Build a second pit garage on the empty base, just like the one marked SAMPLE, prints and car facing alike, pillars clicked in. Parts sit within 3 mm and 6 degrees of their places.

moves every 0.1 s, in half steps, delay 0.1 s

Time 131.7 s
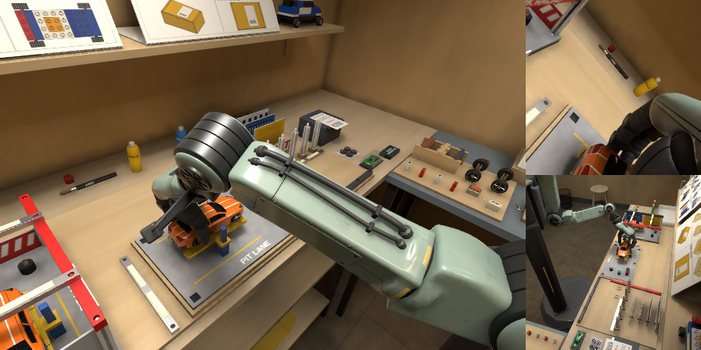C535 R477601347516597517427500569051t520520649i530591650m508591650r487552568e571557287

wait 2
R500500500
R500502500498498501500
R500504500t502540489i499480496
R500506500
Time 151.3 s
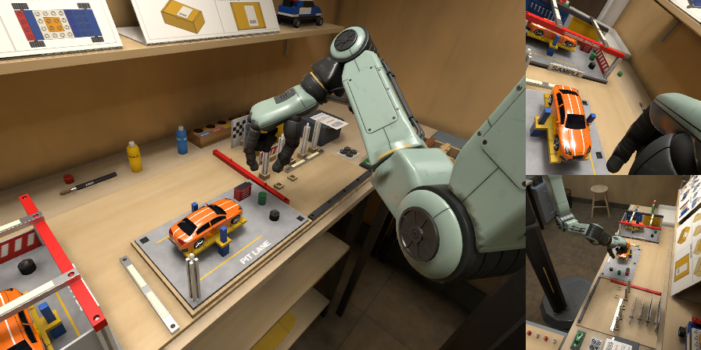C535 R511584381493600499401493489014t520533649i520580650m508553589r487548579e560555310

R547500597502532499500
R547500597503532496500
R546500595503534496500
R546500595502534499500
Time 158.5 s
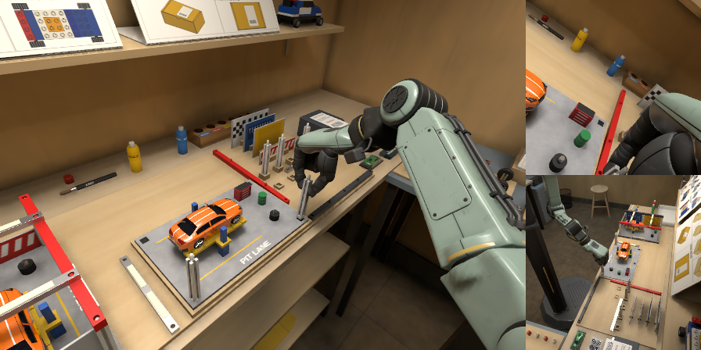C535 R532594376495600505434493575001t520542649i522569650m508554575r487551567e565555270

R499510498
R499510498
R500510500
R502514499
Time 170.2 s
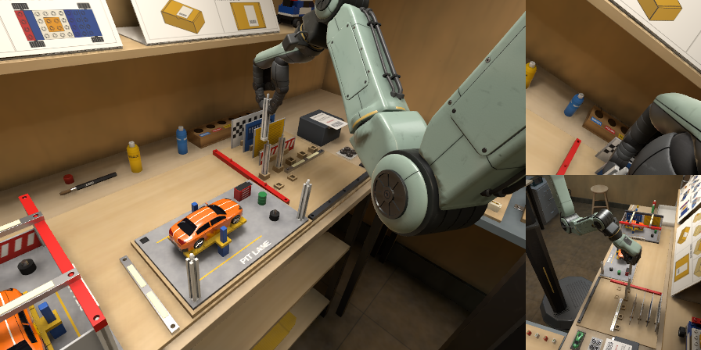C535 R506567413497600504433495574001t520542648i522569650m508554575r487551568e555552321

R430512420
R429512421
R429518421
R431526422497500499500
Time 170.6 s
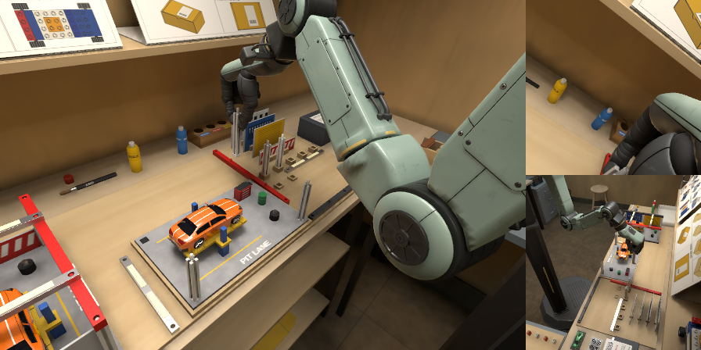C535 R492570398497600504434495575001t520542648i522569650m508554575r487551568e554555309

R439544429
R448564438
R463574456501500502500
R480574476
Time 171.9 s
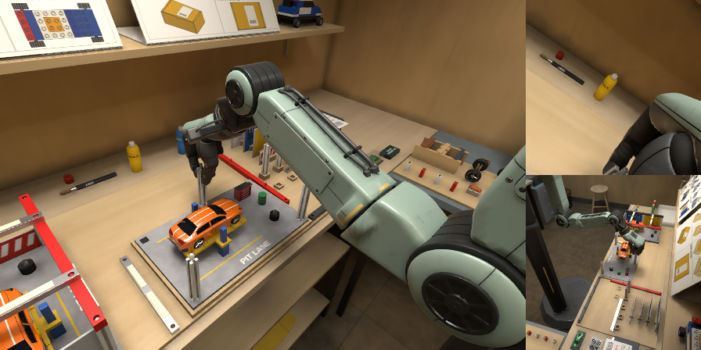C535 R476594379497600503434495575001t520542648i522569650m508554575r487551568e558557296

R502508499
R502508499
R500508500
R500510500
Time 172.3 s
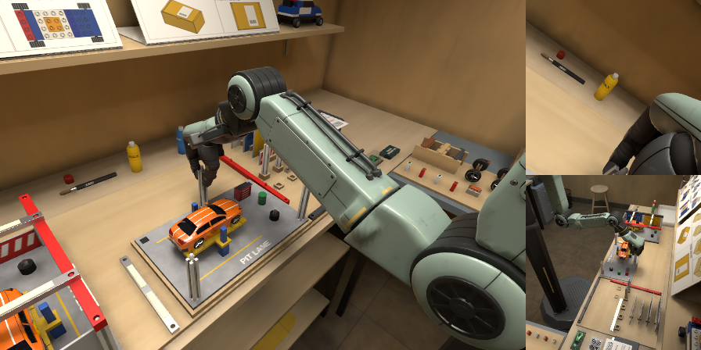C535 R476595379497600505433494574001t520542648i522569650m508554575r487551568e559557295

R500510500t503511497
R502508499
hold
R500504500
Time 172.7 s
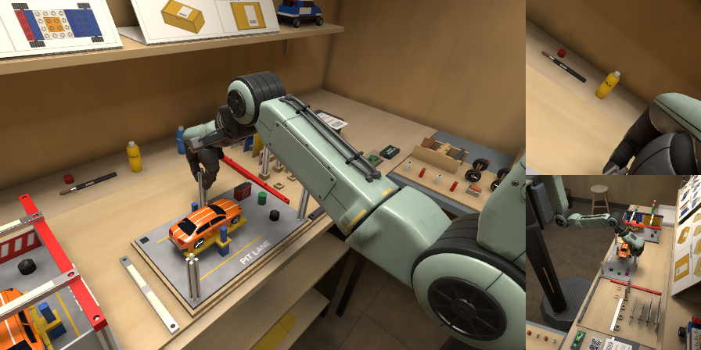C535 R476597379497600505433494574001t520542648i522569650m508554575r487551568e560557295

hold
hold
R502506499t502516495i502485495m500499501
R502510499t504528489i505474489m500499502r500500501
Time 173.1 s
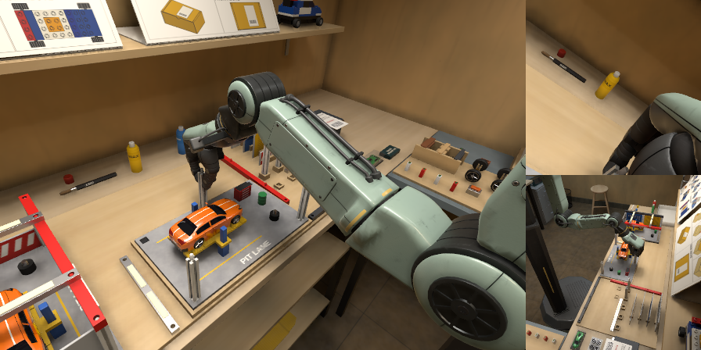C535 R476597379496600505434494574001t520542648i522569650m508554575r487551568e559557295

R501516497t505536484i506466483
R501518497m500501500
R502518499r500500499
R502520499i507465482
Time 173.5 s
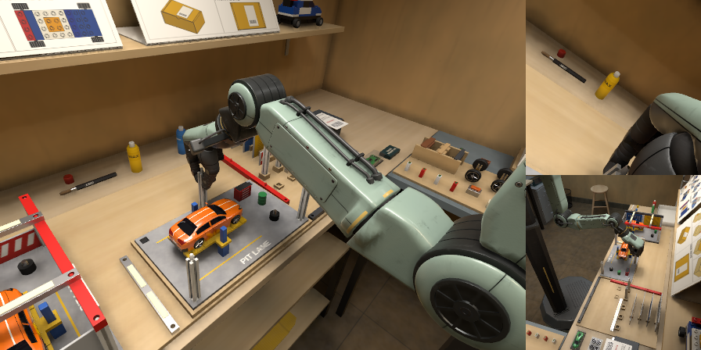C535 R476598379496600505434493574000t520544648i522569650m509554577r487551568e560557295

R502520499m500500499
hold
R502520499t504534484
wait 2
R502516499t503525490i505475489
R502512499t501507498i501492498
Rt500499500i501500500
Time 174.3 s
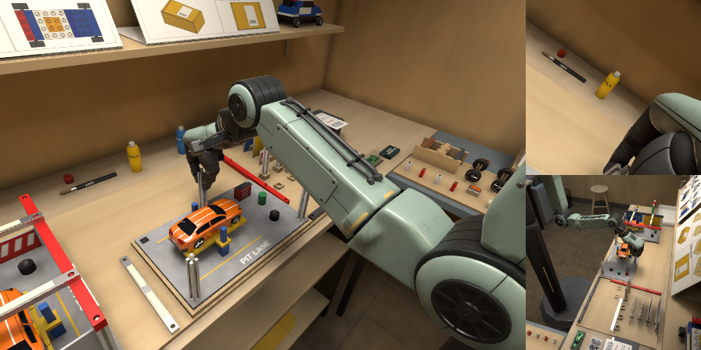C535 R476598379496600505434493574000t520544647i522569650m509554576r487551567e560557294

Ri500501500
Rt500499500
Ri499500500
Rt500497500i499502500
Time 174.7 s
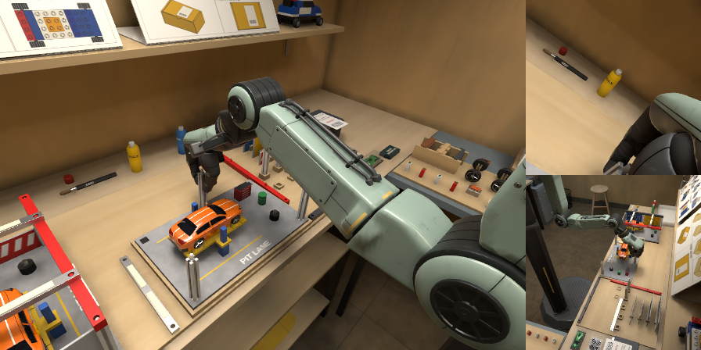C535 R476599379497600505434494574002t519541648i522571650m509554576r487551567e560557294

Rt500493500i499507499m500500502r500499504
Rt500491500i499509499m500498508r500499506
Rt500494501i499506500m500499506r500499507
R500496500t500498501m499499509r500499507
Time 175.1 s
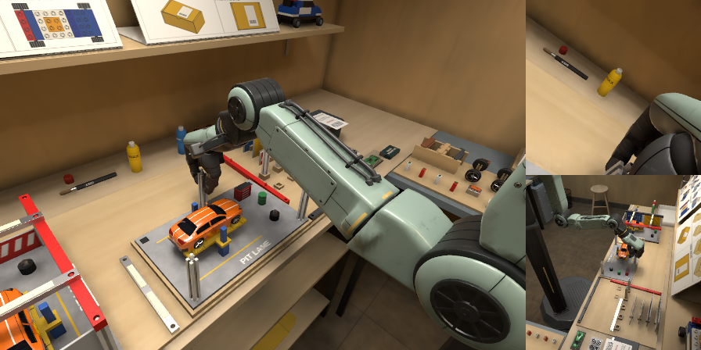C535 R476599379497600505434494574011t519535648i521577649m509554578r487550571e560557294

R500482500m499500506r500499506
R500464500m499500506r500499504
R501452502r500499502
R506450508m500500502
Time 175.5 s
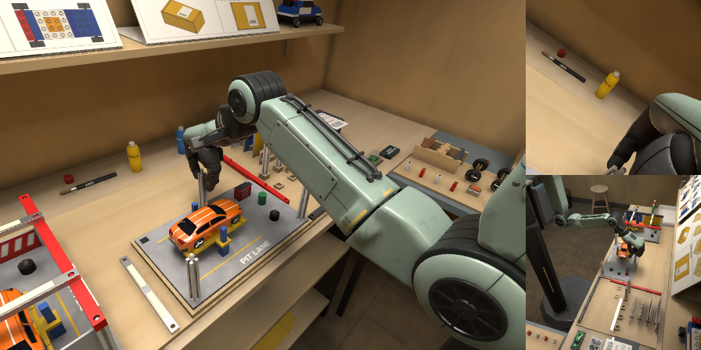C535 R476595379496600505434494574014t519533649i520580650m508552587r487549578e559557295

R524464531r500500501
R544480554
R557490568498498501500
R562494574
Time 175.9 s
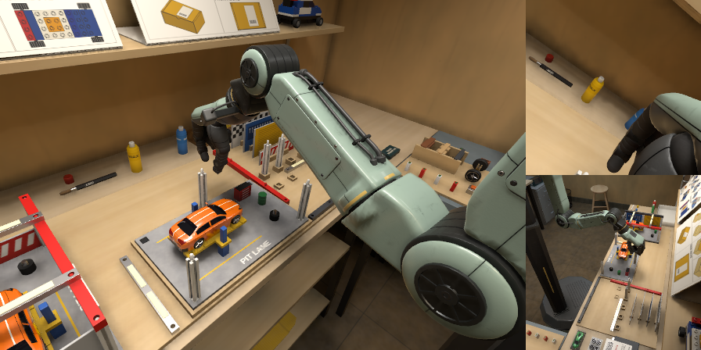C535 R482587385496600505434494574014t519533649i520580650m508552589r487549580e558557298

R563494576
R562494574
R562494574501498497500
R562494574
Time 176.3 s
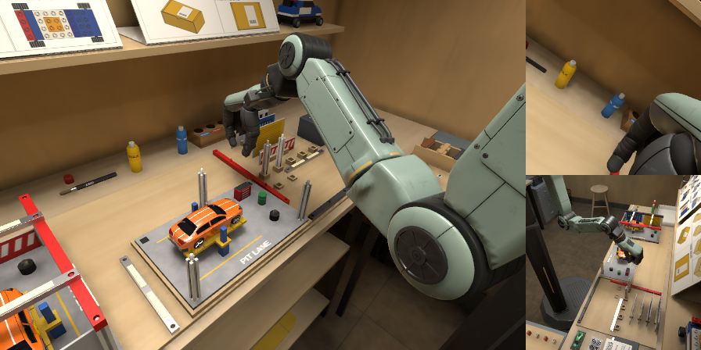C535 R495586402496600504433494574014t519533649i520580650m508552589r487549580e557556306

R558496570500500500500
R551498560500500500500
R535506541
R519512522
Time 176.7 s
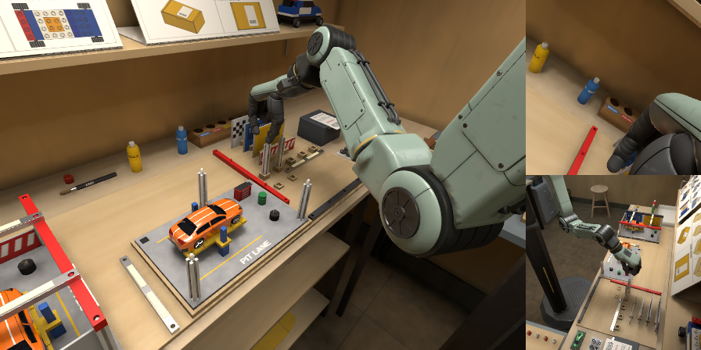C535 R508585417496600503432495573014t519533649i520580650m508552589r487549580e557554316

R508510507
hold
hold
R498514501
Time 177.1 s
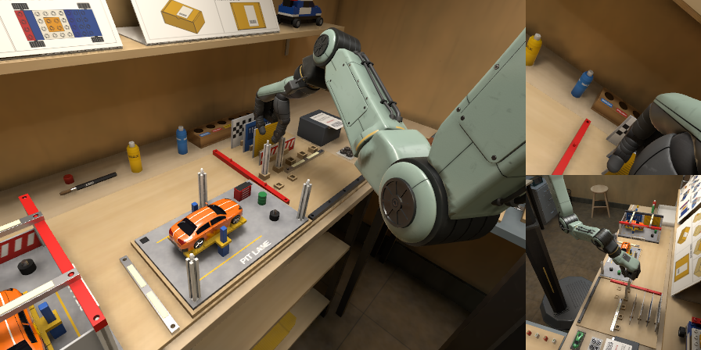C535 R511587420496600503432495573014t519533649i520580650m508552589r487549580e557553318

R498530501
R499538498
R499538498502502499500t500502500
R502536499t500505500i500496500
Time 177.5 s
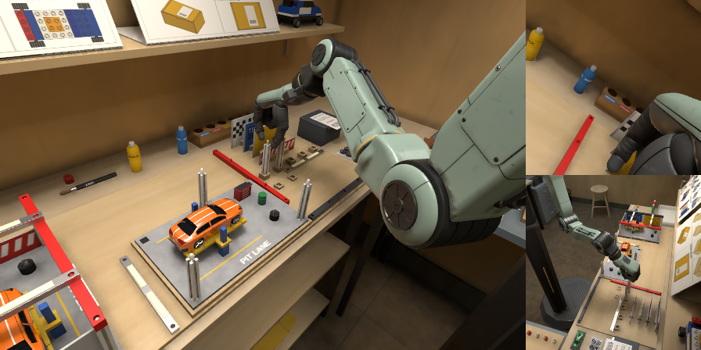C535 R510592420496600503432495573014t519533649i520580650m508552589r487549580e557553317

R502532499t500505500
R500518500t500505500i500496500
Rt500505500i500496500
Rt500504500i500496500
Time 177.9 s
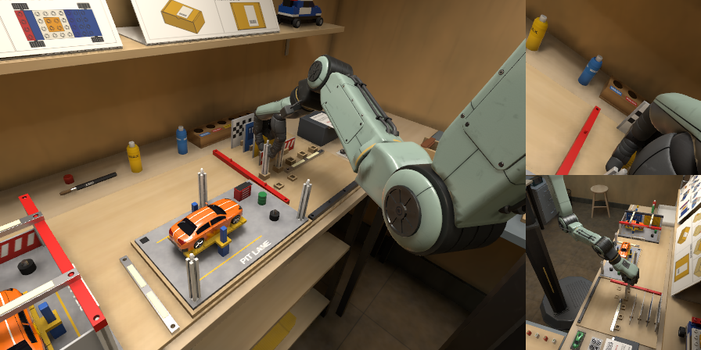C535 R511599420497600504432495573008t519537649i521577650m508552589r487549580e557554316

Rt500505500i501495500
Rt500505500i501495500
R500498500t500501500i500499500
R500490500t501505498i501495498m500500499r500500499
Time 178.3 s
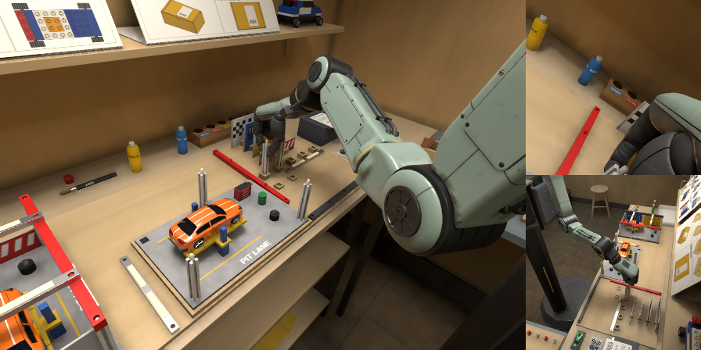C535 R511599420497600504432495573001t519542649i521573650m508552589r487549580e557554316

R500480500t501509496i501491496m500500496r500500496
R500476500t501513496i502488496
R500478500t501512496m500500496r500500496
R500486500m500500496r500500497
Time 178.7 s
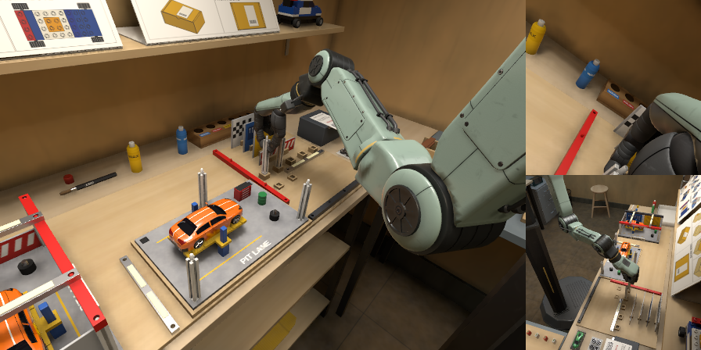C535 R511595420497600504432495573000t520543648i521571649m508552586r487549577e557554316

Rm500500496r500500497
Rm500500496r500500497
Rm500500496r500501497
R499498498
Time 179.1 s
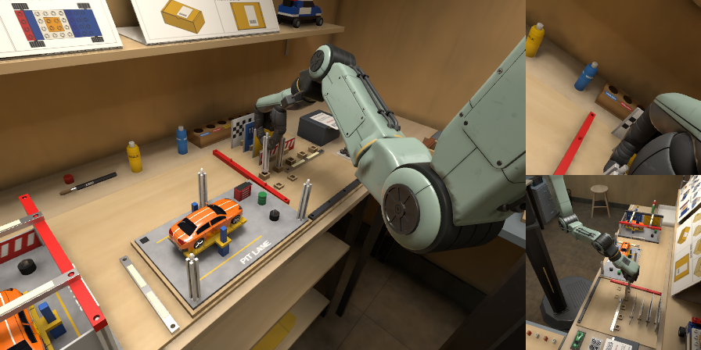C535 R511594420497600504432495573000t519544648i522571650m508553582r487549573e557554316

R494492487m500500497r500501497
R485488474501500502500
R473488458502500504500m500501497r500501497
R465490446502500504500
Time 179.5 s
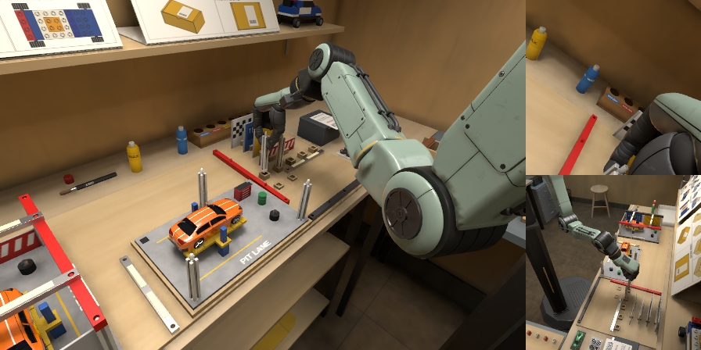C535 R509592417496600505432494574000t519544648i522571650m508553578r487550569e557554314

R468494447502500504500
R474502455
R483512475
R494518492
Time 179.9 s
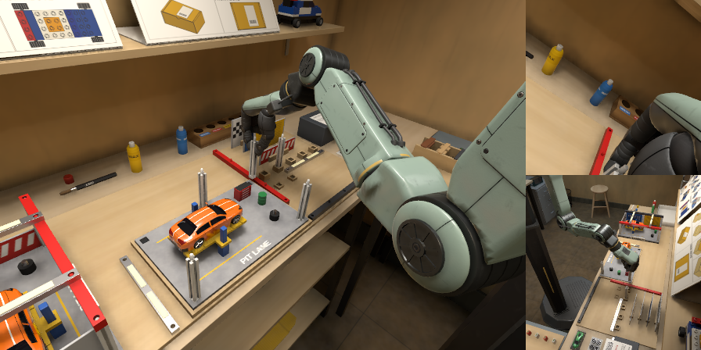C535 R502591406494600506433492574000t519544648i522571650m508554576r487551568e558556305

R500514500
hold
hold
hold
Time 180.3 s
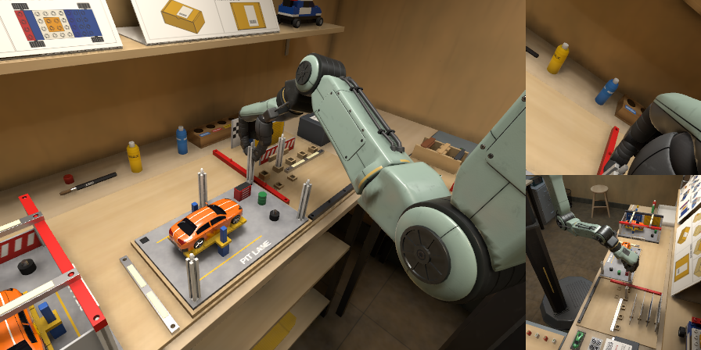C535 R501594405494600506433492573000t519544648i522571650m508554576r487551568e559556304

R499500498501500502500
R497502499501502502500
R497504499
R498504501
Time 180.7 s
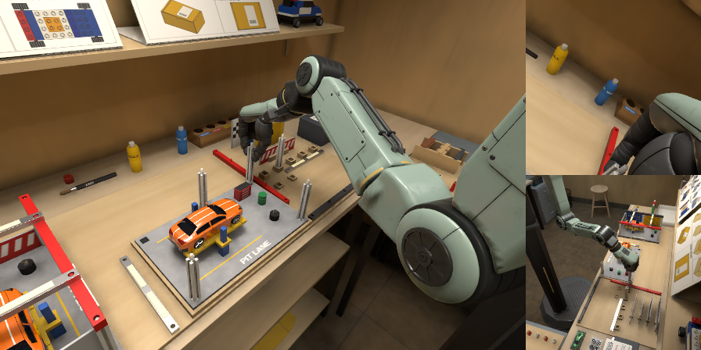C535 R501594405493600506433491574000t519544648i522571650m508554576r487551568e559556303

R500506500t502511497r500501500
R500506500
R500508500
R500510500
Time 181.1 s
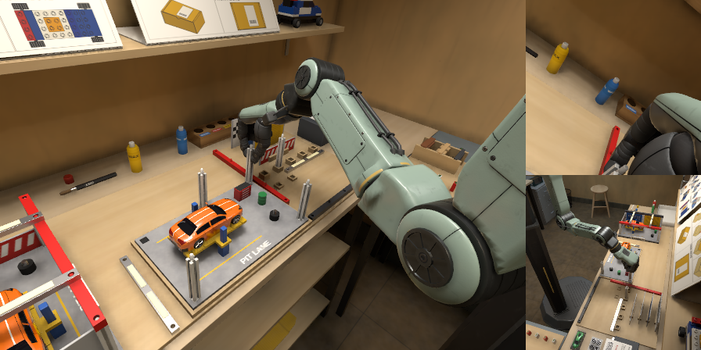C535 R501595405493600506433491574000t520544648i522571650m508554576r487552568e559556303

R501512497
R501514497
R499516498
R498500501500500500500
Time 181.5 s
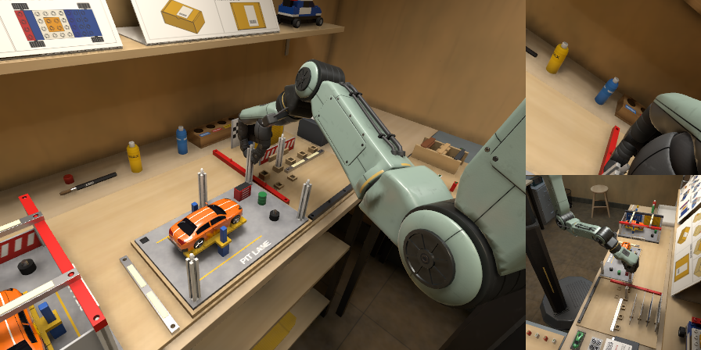C535 R501596405493600507433490574000t520544648i522571650m508554576r487552568e559556303

R499500498
hold
hold
hold
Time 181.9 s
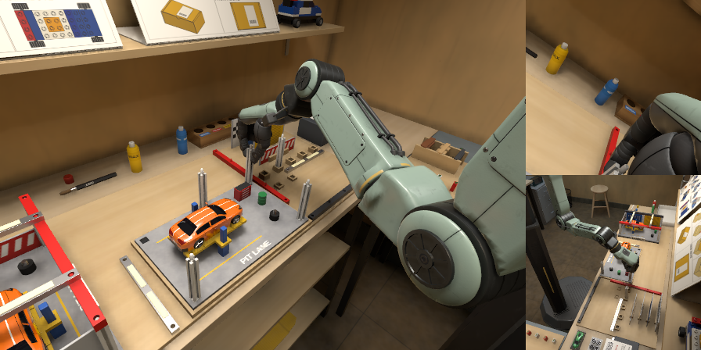C535 R501595405493600507433490574000t520544648i522571650m508554576r487552568e559556303

hold
R500498500497500499500
R500492500
hold
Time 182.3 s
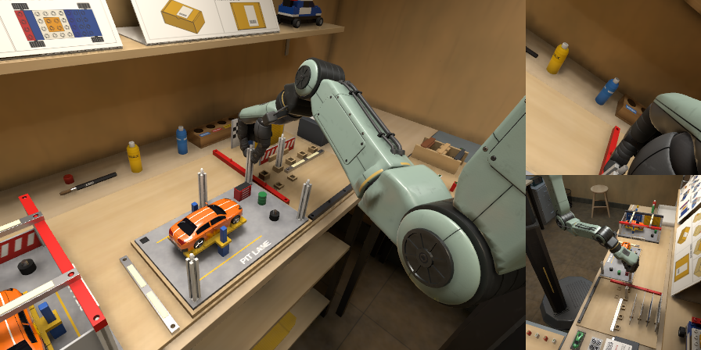C535 R501595405493600506433491574000t520544648i522571650m508554576r487552568e559556303

hold
hold
R502498499500498500500
R502496499
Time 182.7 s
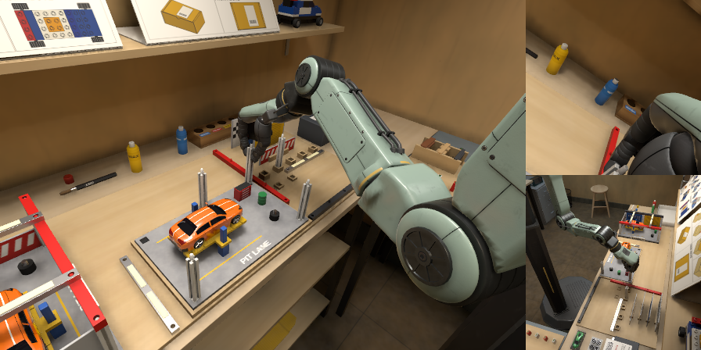C535 R501594405493600506433491574000t520544648i522571650m508554576r487552568e559556304

R500496500501496497500
hold
R500500500
hold
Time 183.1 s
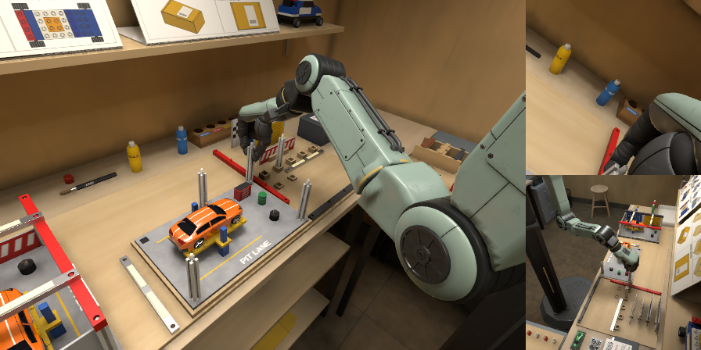C535 R501594405494600506432492572000t520544648i522571650m508554576r487552568e559556304

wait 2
R501504502499498498500
R501506502
R500508500
R499510498
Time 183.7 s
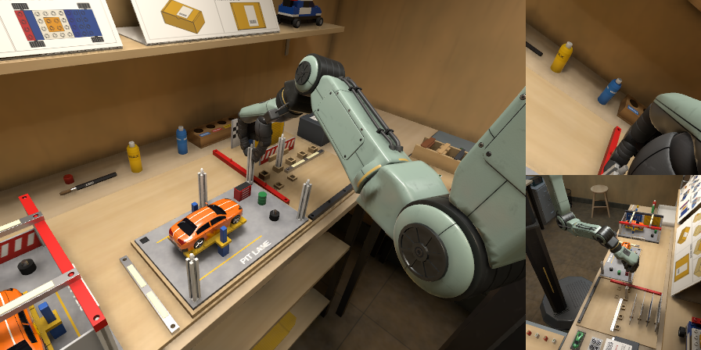C535 R501595405495600506431493572000t520544648i522571650m508554576r487552568e558556305

R499510498
R500508500t503511496
R500508500
R500508500
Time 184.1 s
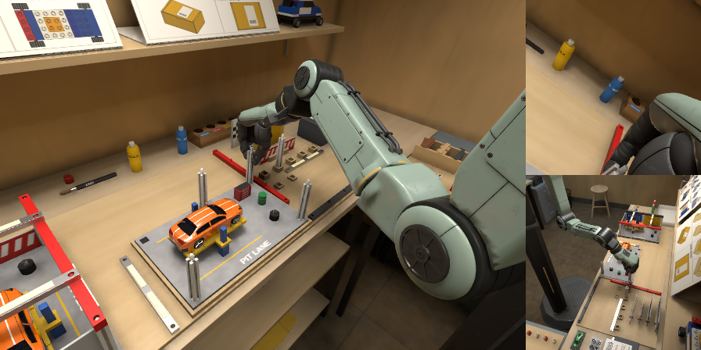C535 R501597405495600505431493572000t521544648i522571650m508554576r487552568e558556304

hold
hold
Rt502514496i502485495m500500501
R500510500t503526490i504474489m500500502r500499501
R500514500t505534484i507466483m500500501
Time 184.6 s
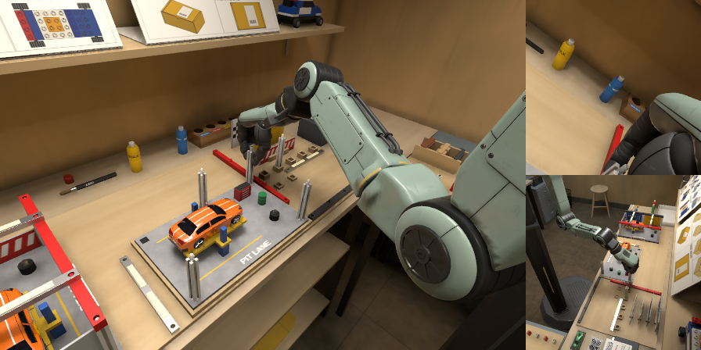C535 R501597405495600506431492572000t521544648i522571650m508554576r487552568e558556304

R501516497t505534484i507465483
R501518497t505534484m500500499r500501499
R501520497
R501522497
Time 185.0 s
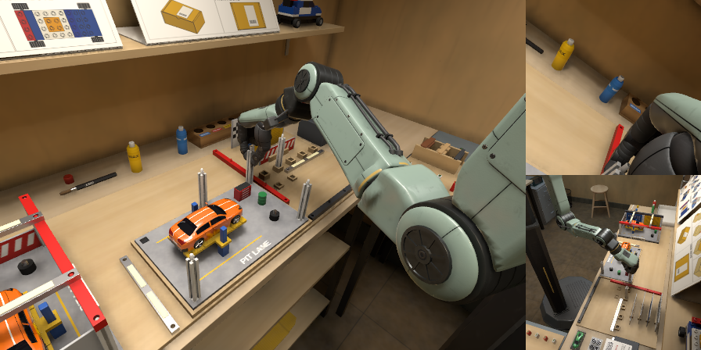C535 R501598405494600506431492572000t521545648i521571649m508554577r487551568e559556304

hold
Rt504534484
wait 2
R500516500t502518493i503481493
R500512500t501500500i500499500
Rt500499500i500501500
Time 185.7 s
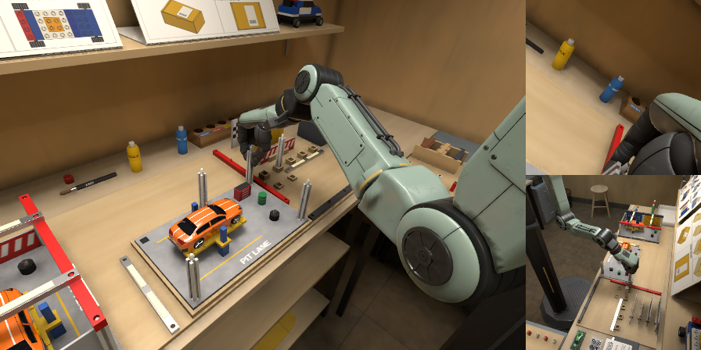C535 R501598405494600506431492572000t520545648i521571649m508554576r487552567e559556304

hold
Rt500500499
Ri500501500
Rt500496500i499504500m500500501r500500501
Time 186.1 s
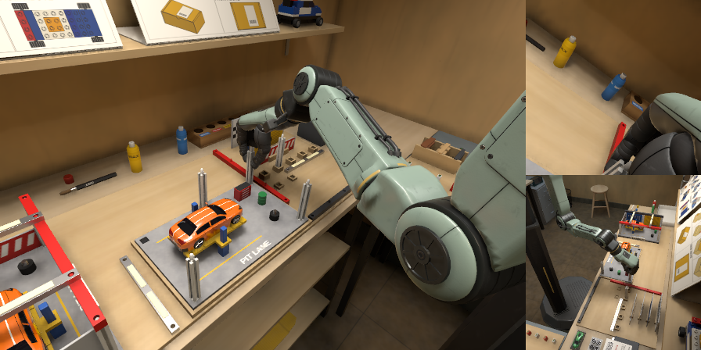C535 R501599405495600505431493572001t520543648i521573650m508554576r487552567e559556304

R500500500t500490501i499508500m500498504r500498505
Rt499489501m500499509r500497508
Rt499494501i499503500m500500506r500497508
R500492500i500499500m500500504r500499506
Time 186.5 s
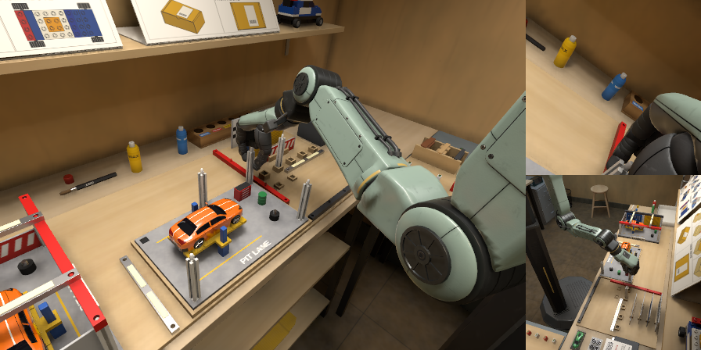C535 R501599405495600505431493572010t520537648i521579650m508552579r487551570e559556304

R500476500m500500503r500500504
R500460500r500500503
R503450501m500500503
R511452514m500500503
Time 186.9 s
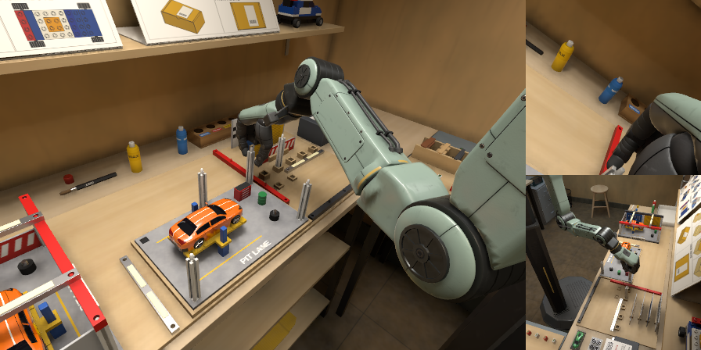C535 R501594405495600506431492572014t519533649i520579650m508552586r487549579e558556305

R530468539497502499500
R547480561m500501502
R555488573
R556490575499502498500
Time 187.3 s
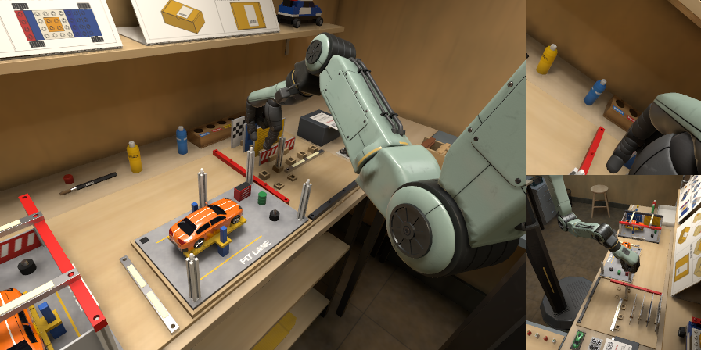C535 R507587413495600505431493573014t519533649i521579650m508552588r487548579e557555312

R554492570
R544496554499502498500
R530506534
R516510519
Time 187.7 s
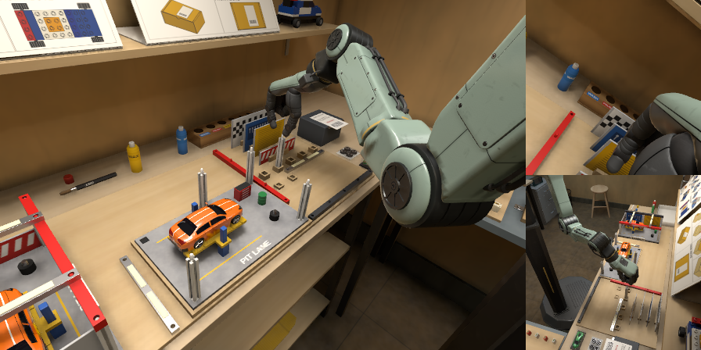C535 R519585428496600504432495573014t519533649i521579650m508553589r487548579e558551325

hold
R500502500
hold
hold
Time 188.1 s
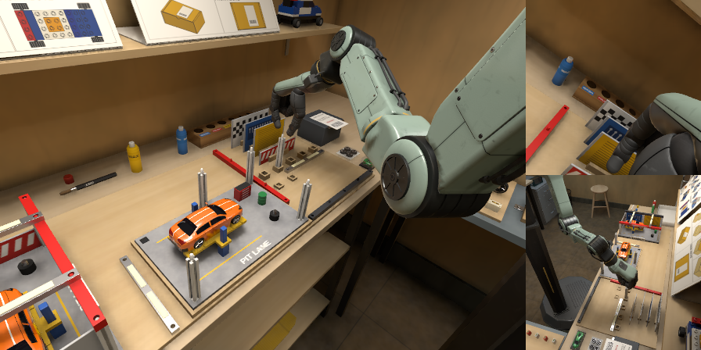C535 R521587430496600504432495573014t519533649i521579650m508553589r487548579e559551326

R498514501
R499528503500502500500
R498538501
R499540498t500502500
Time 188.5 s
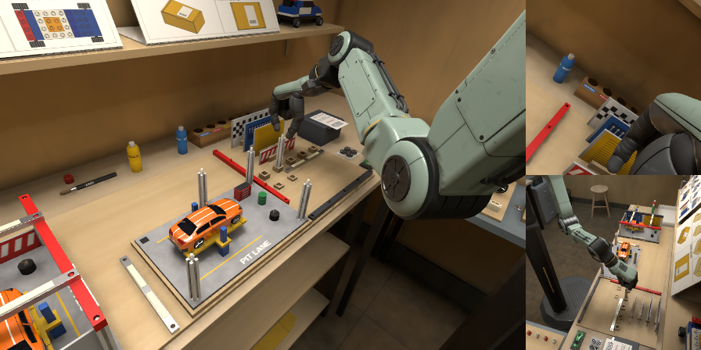C535 R521590430496600504433495574014t519533649i521579650m508553589r487548579e559551326

R499538498t500505500i500496500
R500532500t500505500
R502520499t500505500i500496500
Rt500505500i501496500
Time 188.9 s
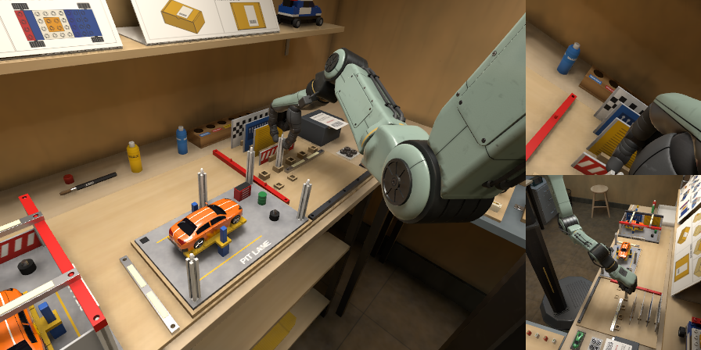C535 R520597430496600504433495574010t519536649i521577650m508553589r487548579e559551325

Rt500505500i501496500
Rt500505500i501496500
Rt500505500i500496500
R500498500t500503499i500498499
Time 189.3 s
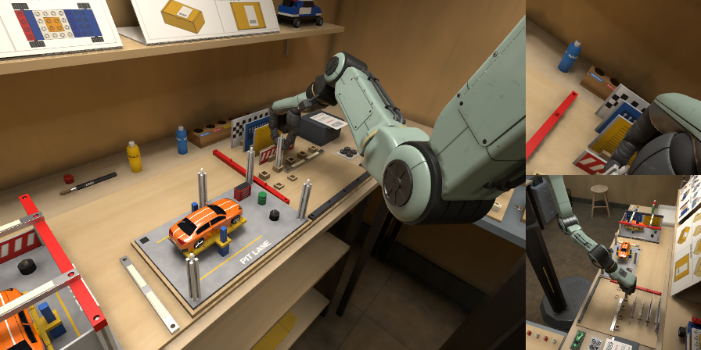C535 R521599430496600504433495574002t520542649i522573650m508553589r487548579e559551324

R500490500t501507497i501493497m500500498r500500498
R500480500t501511496i502489496m500500496r500500496
R500476500t501512496i502489497
R500478500m500500496r500500496
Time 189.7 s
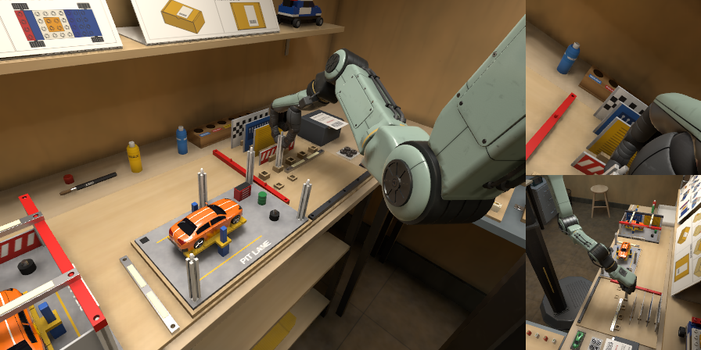C535 R521597430496600504433495574000t520543648i522571649m508553587r487549578e559551324

R500486500m500500496r500500497
Rm500500496r500500497
Rm500500496r500501497
hold
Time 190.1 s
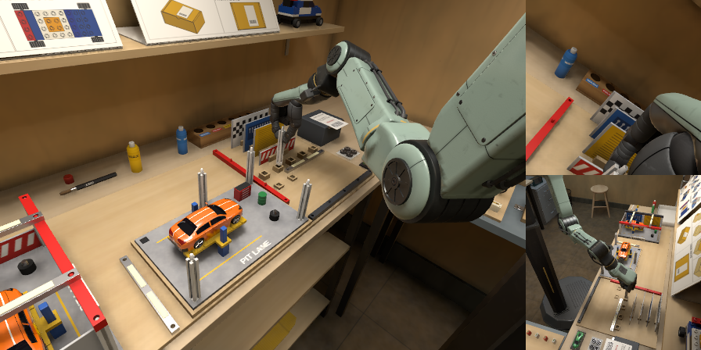C535 R521594430496600504433495574000t519544648i522571650m508553582r487549573e559551325

R500496500i501489496m500500496r500501497
R500478500
R499456498m500501497r500501497
R497430499
